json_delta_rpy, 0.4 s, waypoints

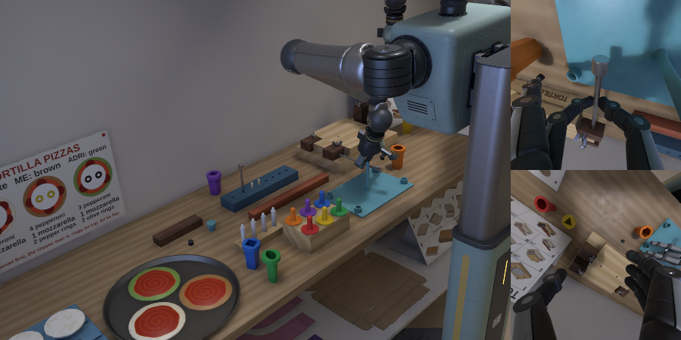R 473 -354 320, 0 0 -100, -64 77 0, 90, tips 0 -54 145, 23 53 146, 0 53 146, -23 53 147. L 369 -68 65, 41 -23 -88, 2 97 -25, 2, tips 0 11 145, 23 -85 143, 0 -9 147, -23 -87 142. Base. Camera -667 1262 949, 68 -56 -47, -66 -74 -8

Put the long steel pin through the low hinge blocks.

{"right": {"thumb": {"thumb_x": 0.0, "thumb_y": 0.1, "thumb_z": -0.2}, "index": {"index_x": 0.0, "index_y": 0.8, "index_z": 0.0}, "middle": {"middle_x": 0.0, "middle_y": 0.1, "middle_z": 0.2}, "ring": {"ring_x": 0.0, "ring_y": -0.3, "ring_z": -0.1}}, "left": {"position": {"x": 5.2, "y": -1.0, "z": -1.1}, "rotation": {"roll": -0.1, "pitch": 0.0, "yaw": 0.0}, "grip": 0.00, "thumb": {"thumb_x": 0.0, "thumb_y": -8.8, "thumb_z": -3.5}, "index": {"index_x": 0.0, "index_y": 0.1, "index_z": 0.1}, "middle": {"middle_x": 0.0, "middle_y": 14.0, "middle_z": -6.3}, "ring": {"ring_x": 0.0, "ring_y": -2.1, "ring_z": -1.5}}}
